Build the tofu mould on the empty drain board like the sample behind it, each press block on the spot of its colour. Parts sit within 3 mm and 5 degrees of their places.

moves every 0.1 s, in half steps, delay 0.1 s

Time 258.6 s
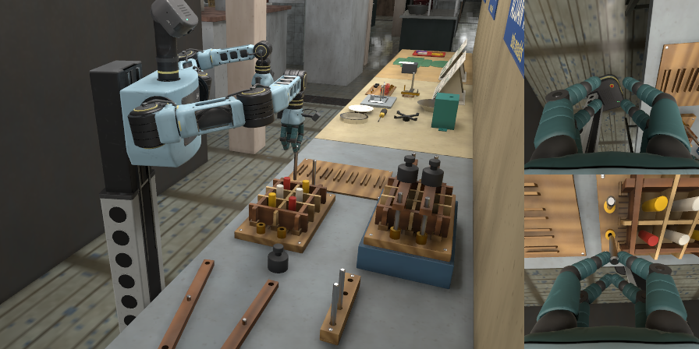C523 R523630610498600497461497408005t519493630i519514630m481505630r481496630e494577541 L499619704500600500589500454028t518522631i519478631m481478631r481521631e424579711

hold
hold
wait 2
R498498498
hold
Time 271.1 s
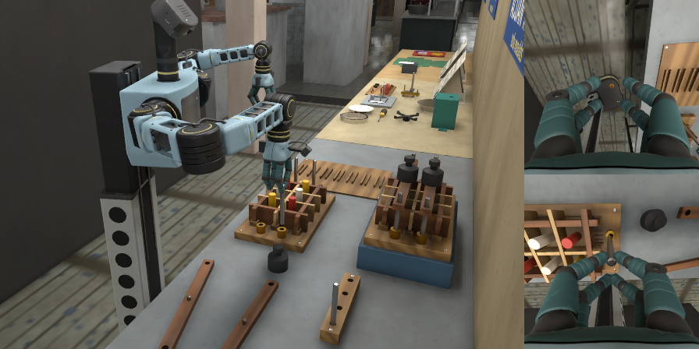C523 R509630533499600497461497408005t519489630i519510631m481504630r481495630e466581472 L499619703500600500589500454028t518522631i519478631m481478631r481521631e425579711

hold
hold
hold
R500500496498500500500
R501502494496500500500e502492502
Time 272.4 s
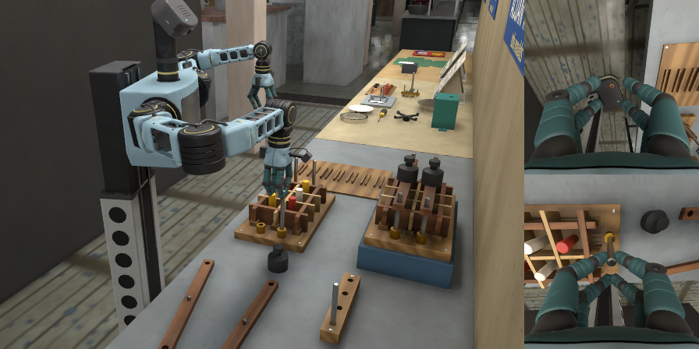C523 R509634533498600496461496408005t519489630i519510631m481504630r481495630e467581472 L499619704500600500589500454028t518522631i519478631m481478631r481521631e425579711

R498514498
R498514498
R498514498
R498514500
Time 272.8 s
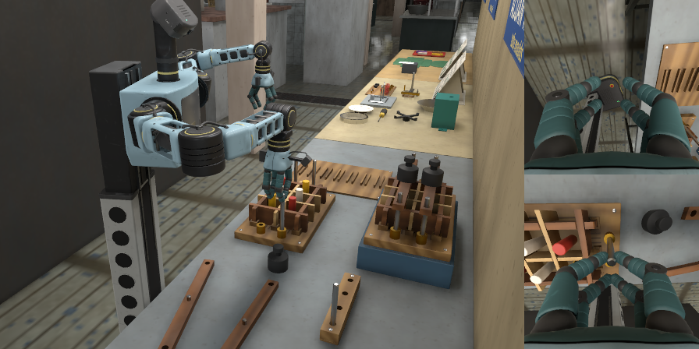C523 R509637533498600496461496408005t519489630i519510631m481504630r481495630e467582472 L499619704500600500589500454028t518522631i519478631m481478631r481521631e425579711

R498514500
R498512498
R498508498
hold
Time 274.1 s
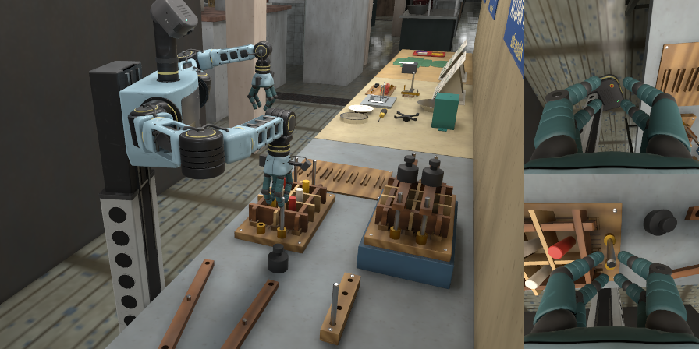C523 R509640533498600496461496408022t519480631i519518631m481514631r481486631e467584472 L499619703500600500589500454028t518522631i519478631m481478631r481521631e425579711

hold
Rt500501500
R498498498
R498488498
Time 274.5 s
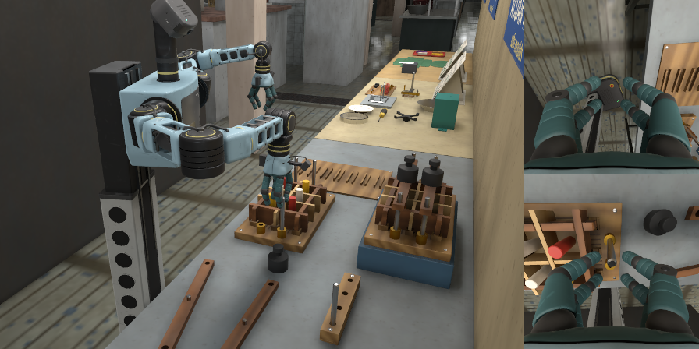C523 R509640533498600496461496408027t519478631i519522631m481521631r481479631e467583472 L499619704500600500589500454028t518522631i519478631m481478631r481521631e425579711

R498474496
R500452486
R507438471
R515434438
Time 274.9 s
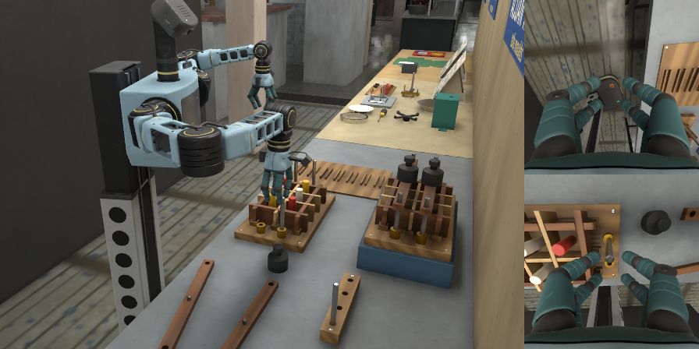C523 R509635532499600496461496408027t519478631i519522631m481522631r481478631e466582471 L499619704500600500589500454028t518522631i519478631m481478631r481521631e425579711

R521440407
R528454380502500500500
R530468365
R533480359
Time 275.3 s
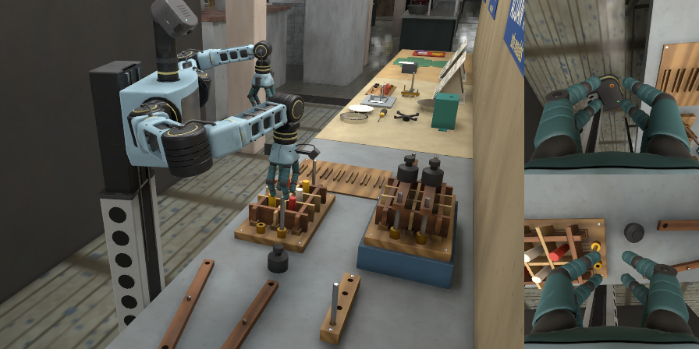C523 R513626518499600497461497408027t519478631i519522631m481522631r481478631e460581468 L499619704500600500589500454028t518522631i519478631m481478631r481521631e425579711

R533490355500500500500e451502478
R533496355500500500500e462498485
R532498353
R535498355500500498500
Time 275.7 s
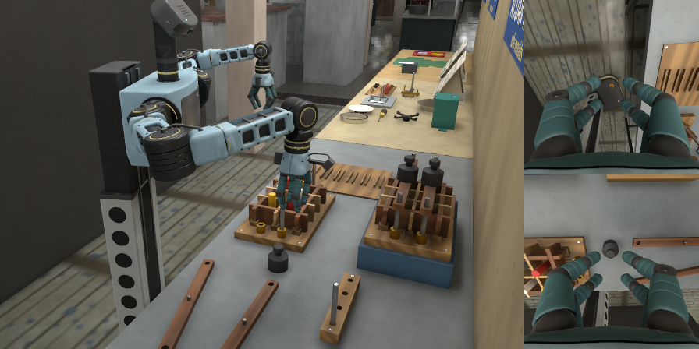C523 R519625495498600498461498408027t519478631i519522631m481522631r481478631e452581464 L499619703500600500589500454028t518522631i519478631m481478631r481521631e425579711

R534500353500500498500
R535500355
R534502353500500498500
R533504355
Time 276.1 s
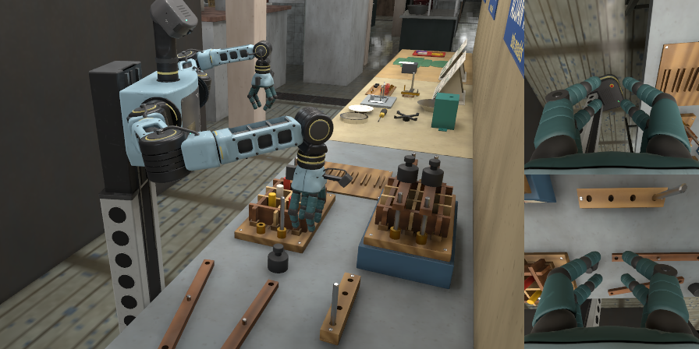C523 R524624475498600499461499408027t519478631i519522631m481522631r481478631e450581463 L499619703500600500589500454028t518522631i519478631m481478631r481521631e425579711

R533508357500500498500
R530518369
R526530386
R518544417498500498500
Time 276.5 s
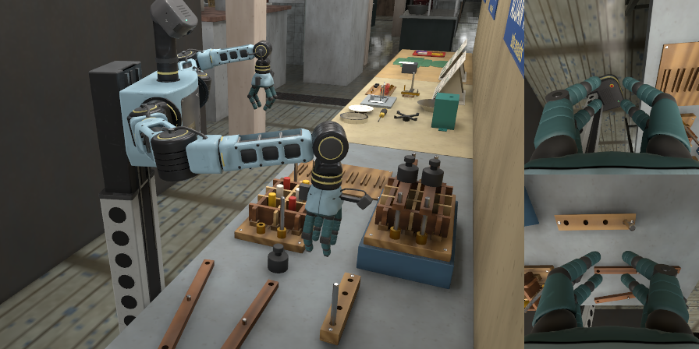C523 R529625453499600501461500408027t519478631i519522631m481522631r481478631e455582465 L499619703500600500589500454028t518522631i519478631m481478631r481521631e424579711

R510552446
R505550473
R501540488
R500524496498500498500
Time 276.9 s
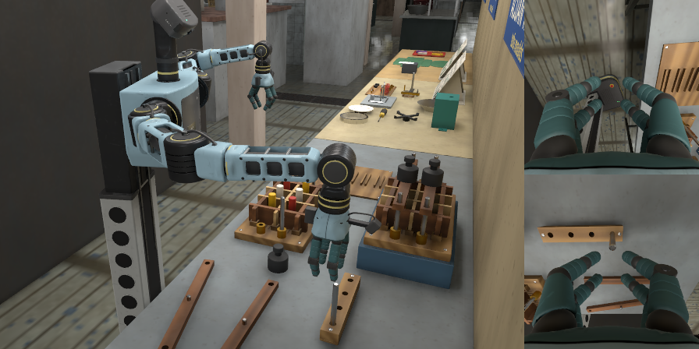C523 R532633442499600501461500408027t519478631i519522631m481522631r481478631e460583468 L499619703500600500589500454028t518522631i519478631m481478631r481521631e424579711

hold
hold
hold
hold
R498508502
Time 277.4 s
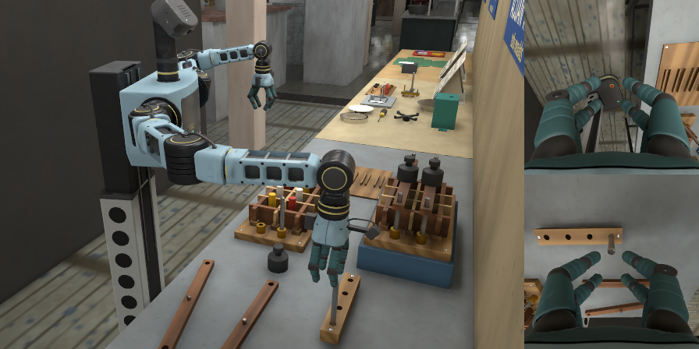C523 R532636442499600500461500408027t519478631i519522631m481522631r481478631e460585467 L499619703500600500589500454028t518522631i519478631m481478631r481521631e424579711

R498518502
R498532502500500498500
R498540502
R498538500
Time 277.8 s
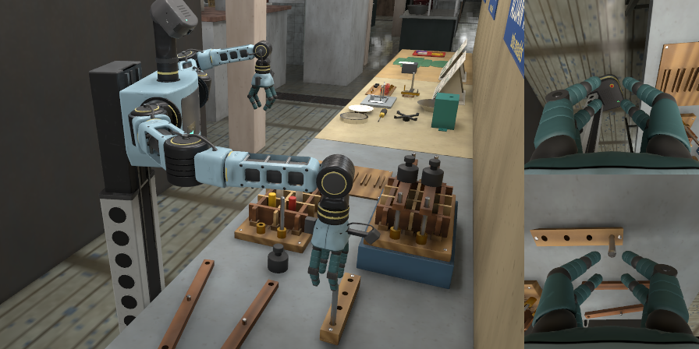C523 R532638442500600500461500408027t519478631i519522631m481522631r481478631e460585467 L499619703500600500589500454028t518522631i519478631m481478631r481521631e424579711

R498530500
R498518500
hold
hold
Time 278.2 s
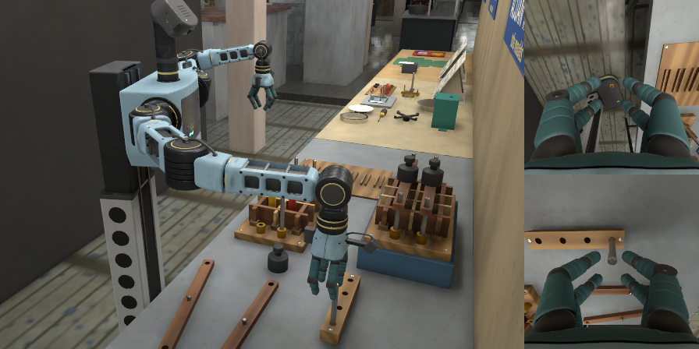C523 R532644442500600500461500408027t519478631i519522631m481522631r481478631e459587467 L499619703500600500589500454028t518522631i519478631m481478631r481521631e424579711

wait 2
R498498500t500505500i500495500m500496500r500504500
hold
Ri500495500
Rt500505500i500495500m500496500r500504500
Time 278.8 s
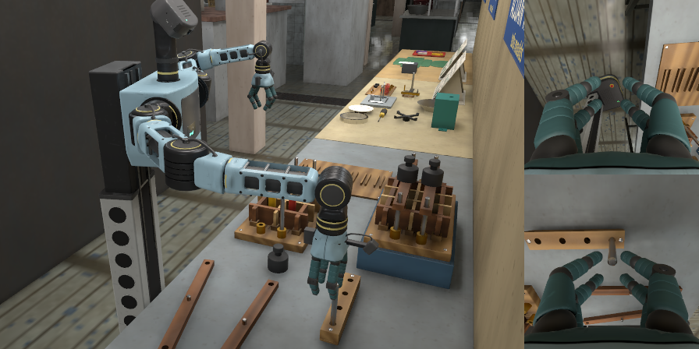C523 R532644442500600500461500408021t519482631i519519631m481519631r481481631e459587467 L499619703500600500589500454028t518522631i519478631m481478631r481521631e424579711

Ri500495500r500504500
Rt500505500i500495500m500496500
Rt500505500i500495500m500496500r500504500
Rt500505500i500495500r500504501
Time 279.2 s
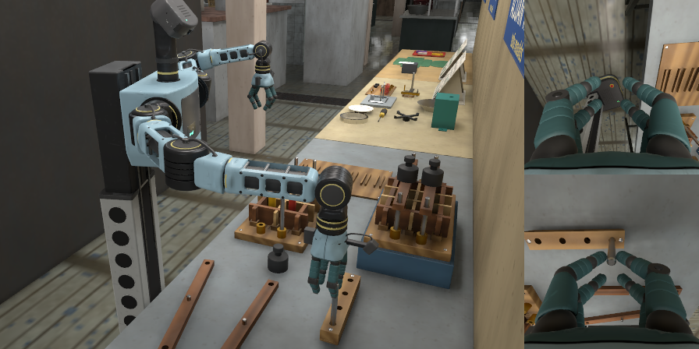C523 R532644442500600500461500408011t519486631i519513631m481515631r481485631e459587467 L499619703500600500589500454028t518522631i519478631m481478631r481521631e424579711

Rt500499500i500500499m500496501
Ri500500499m500496500r500504500
Rm500496500r500505500
Rm500495500r500506500
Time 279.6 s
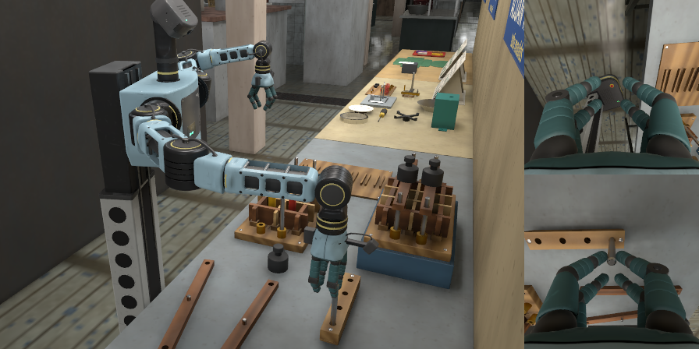C523 R532644442500600500461500408010t519487631i519514631m481511631r481489631e459587467 L499619703500600500589500454028t518522631i519478631m481478631r481521631e424579711

Rr500505500
Rm500496500r500504500
Rt500506498i500491497m500493497r500508496
Rt500516493i500478489m500479488r500521487
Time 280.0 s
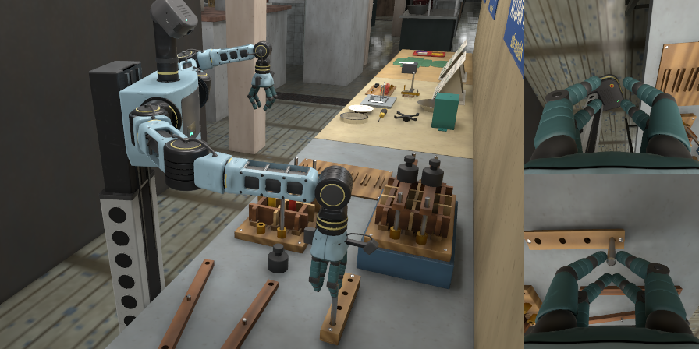C523 R532644442500600500461500408011t519486631i519513631m481507631r481494632e459587467 L499619703500600500589500454028t518522631i519478631m481478631r481521631e424579711

Rt500523488i500467480m500469478r500532477
Rt500524486i500466477m500467475r500533475
R498490500t500522487i500466477m500468476
R498478500t500522488
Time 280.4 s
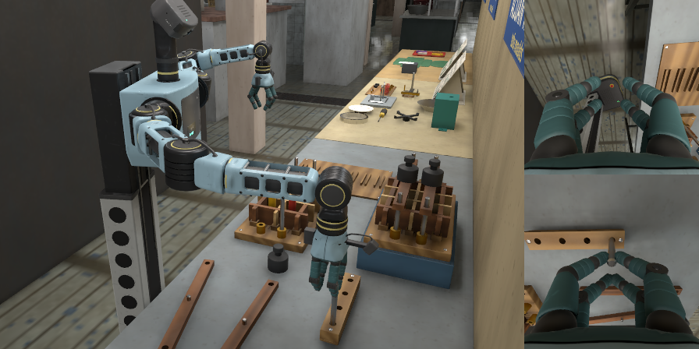C523 R532644442500600500461500408005t519490630i519511630m481505630r481496630e459587467 L499619703500600501589500454028t518522631i519478631m481478631r481521631e424579711

R496456502
R495432507
R489418526
R478412553
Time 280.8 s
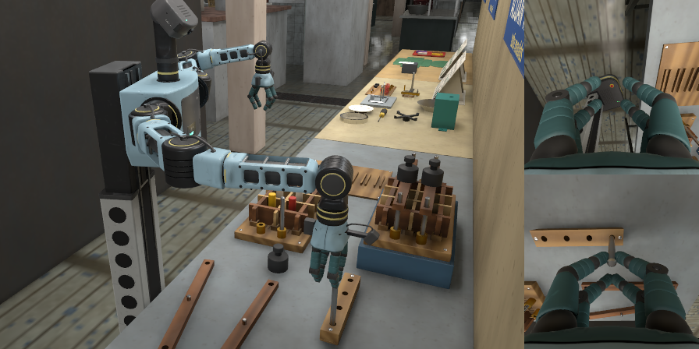C523 R532637442500600500461500408005t519490630i519511630m481505630r481496630e459586467 L499619703500600501589500454028t518522631i519478631m481478631r481521631e424579711

R466422583e453476480
R455436606e443482477
R447454625500500502500
R444470636
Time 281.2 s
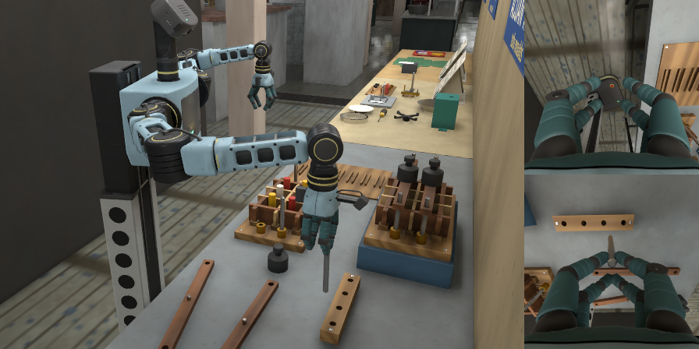C523 R528626452501600499461500408005t519490630i519511630m481505630r481496630e452582464 L499618703500600501589500454028t518522631i519478631m481478631r481521631e424579711

R443480640
R443488642
R441494642
R439498642500500502500
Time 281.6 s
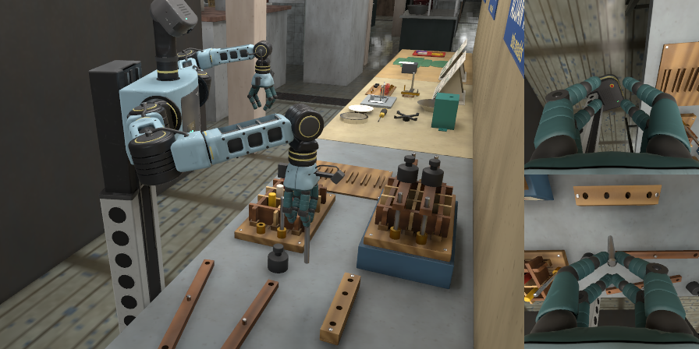C523 R519622477501600498461499408005t519490630i519511630m481505630r481496630e445582461 L499619703500600501589500454028t518522631i519478631m481478631r481521631e424578711

R439500642
R441498642
R441500642e525490509
R441500642e538482515
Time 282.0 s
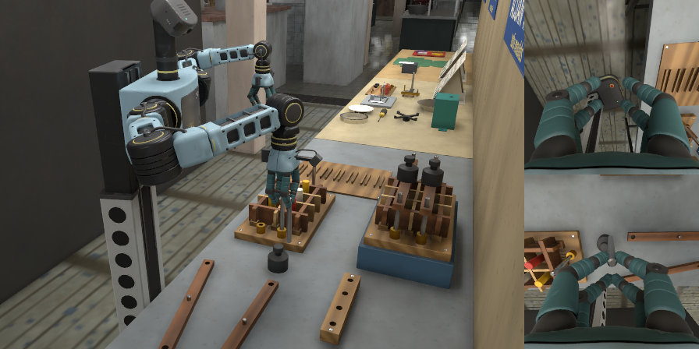C523 R511622496501600498461498408005t519490630i519511630m481505630r481496630e445582461 L499619703500600501589500454028t518522631i519478631m481478631r481521631e424578711

R441500642
R441502642500500504500
R442506638
R445516628
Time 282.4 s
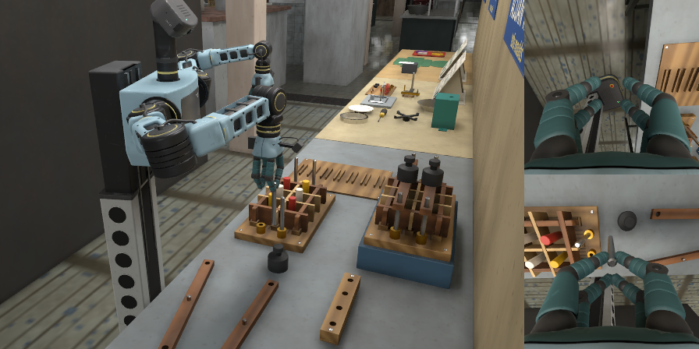C523 R502622518500600497461498408005t519490630i519511630m481505630r481496630e452579464 L499619703500600500589500454028t518522631i519478631m481478631r481521631e425579711

R455526606
R465540577
R476544549
R485540526
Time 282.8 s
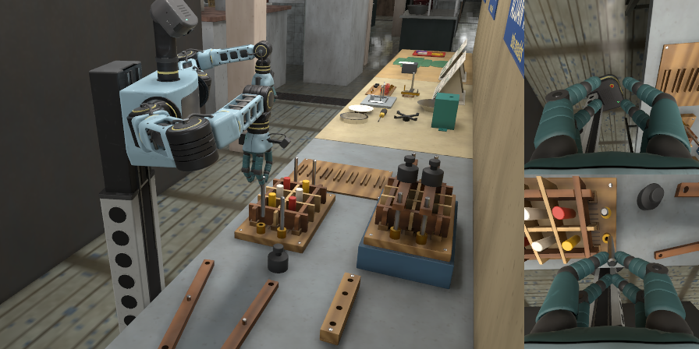C523 R495627537499600497461497408005t519490630i519511630m481505630r481496630e462578469 L499619704500600500589500454028t518522631i519478631m481478631r481521631e425579711

R491528509
R496516502
hold
Rt500521489i500465476
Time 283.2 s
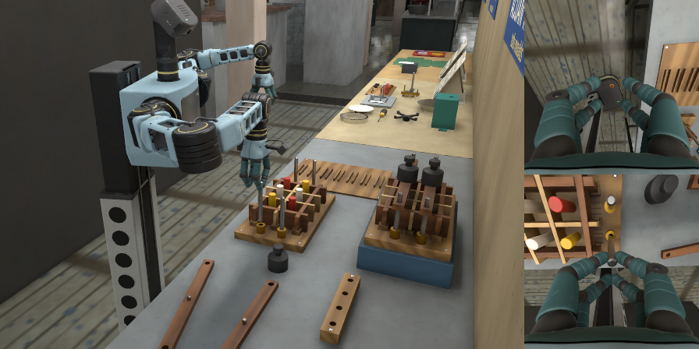C523 R494631540499600498461497408005t519490630i519511630m481505630r481496630e465580471 L499619703500600500589500454028t518522631i519478631m481478631r481521631e425579711

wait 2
R498500496
R500502496
R499506494
R500508496
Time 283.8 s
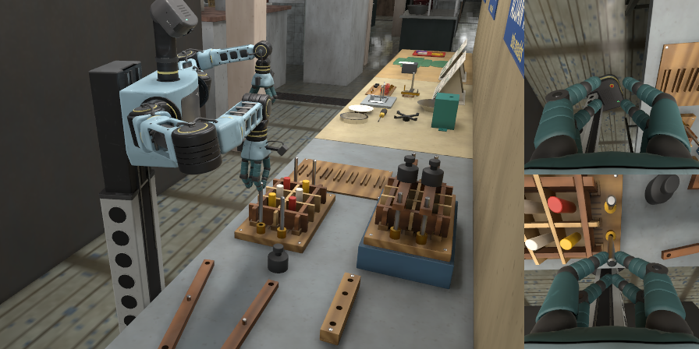C523 R494632539499600498461498408005t519490630i519511630m481505630r481496630e464580470 L499619704500600500589500454028t518522631i519478631m481478631r481521631e425579711

R498512498
R498512498
R498514498
R498514498
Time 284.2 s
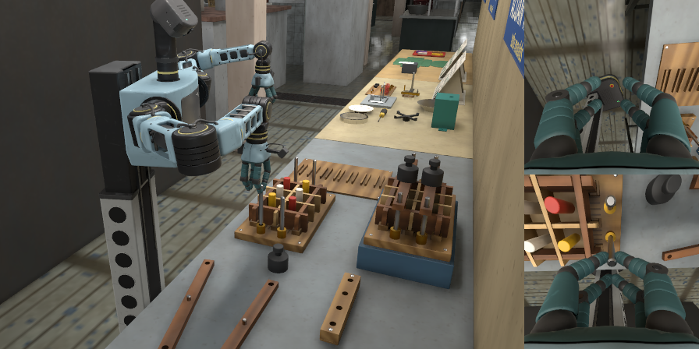C523 R494633539499600498461498408005t519490630i519511630m481505630r481496630e464581470 L499619704500600500589500454028t518522631i519478631m481478631r481521631e425579711

R498514498
R498514498e500496502
R498514498e500496502
R498514498e500500500
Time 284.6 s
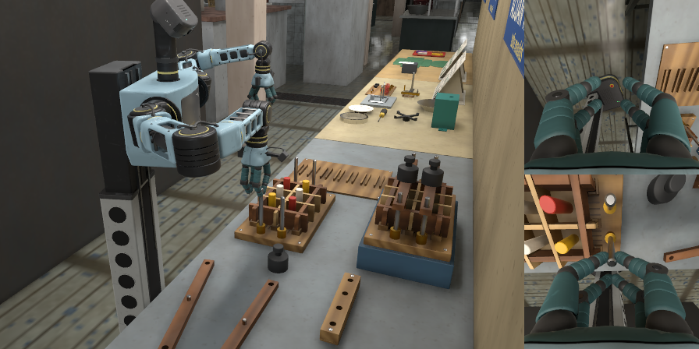C523 R494636539499600498461498408005t519490630i519511630m481505630r481496630e464582470 L499619704500600500589500454028t518522631i519478631m481478631r481521631e425579711

R498514500500500500500
R498514500
R498514498
R498514498
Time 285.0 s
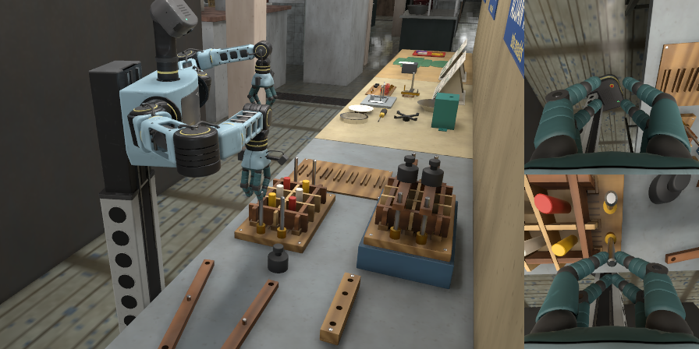C523 R494639539499600498461497408005t519490630i519511630m481505630r481496630e465582470 L499619704500600500589500454028t518522631i519478631m481478631r481521631e424579711

R498512498
hold
hold
hold
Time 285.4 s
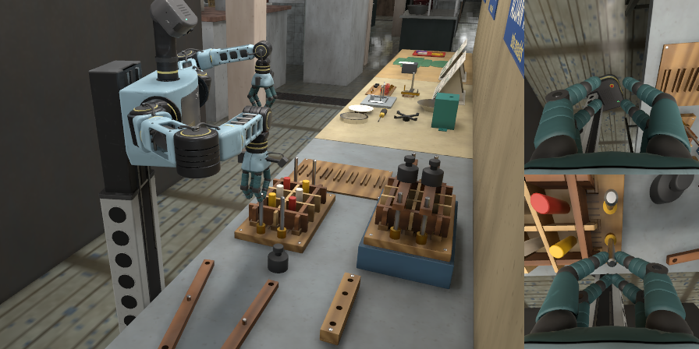C523 R494640539499600498461497408005t519490630i519511630m481505630r481496630e465583470 L499619704500600500589500454028t518522631i519478631m481478631r481521631e424579711

hold
E491500
E467500
E436500
E412500
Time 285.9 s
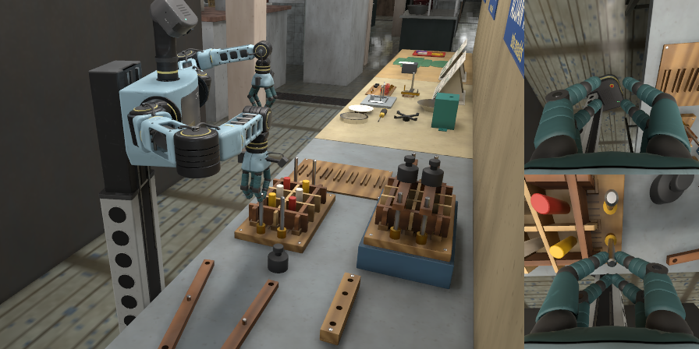C523 R494640539499600497461497408005t519490630i519511630m481505630r481496630e465583470 L499619704500600500589500454028t518522631i519478631m481478631r481521631e425579711

E408500
E426500
Rm500469476r500532475
Rm500470476r500531475
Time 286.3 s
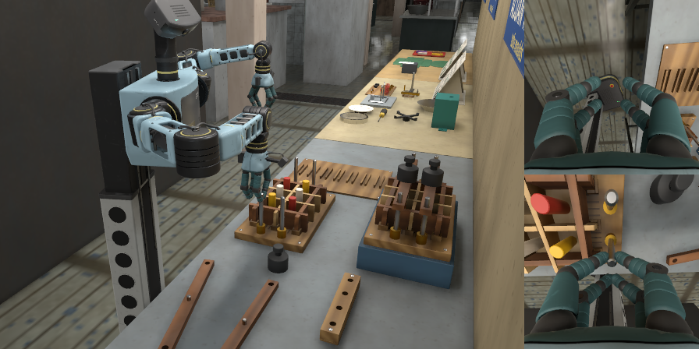C523 R494640539499600497461497408005t519490630i519511630m481505630r481496630e465583470 L499619704500600500589500454028t518522631i519478631m481478631r481521631e425579711

Ri500465475r500530475
Rm500471477r500529476
Rm500472477
Rr500527477
Rm500473478
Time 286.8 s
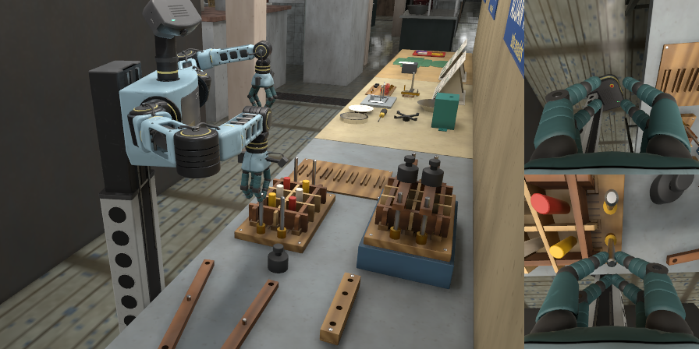C523 R494640539499600497461497408004t519490630i519511630m481506629r481496629e465583470 L499619704500600500589500454028t518522631i519478631m481478631r481521631e425579711

R499498498500500500500m500474478r500526478
Rm500475479r500525478
Rt500521489m500476480r500524479
Rm500477481r500523480
R496500498t500514494i500475486m500487490r500513490
Rt500503499i500494498m500503499r500497499
